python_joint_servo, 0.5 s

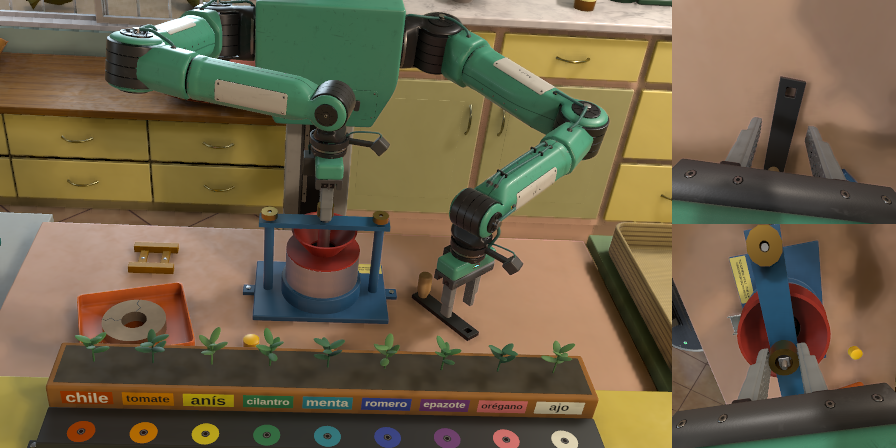R joints 103 19 -96 94 -79 87 -16, 570 -6 982, 1 0 -100, 100 2 1, 30. L joints 81 42 -89 88 84 -85 -96, 648 253 828, -1 0 -100, 61 -79 0, 50. Torso joints 562. Base. Camera 1823 -74 1791, -83 6 -56, 3 100 6
right.servo_j([1.793, 0.326, -1.673, 1.645, -1.373, 1.517, -0.282])
right.gripper.move(0.030)
left.servo_j([1.411, 0.738, -1.545, 1.540, 1.457, -1.487, -1.682])
left.gripper.move(0.050)
torso.move(0.562)
base.move(0.000, 0.000, 0.000)

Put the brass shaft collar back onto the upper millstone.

right.servo_j([1.778, 0.325, -1.683, 1.647, -1.389, 1.503, -0.280])
right.gripper.move(0.020)
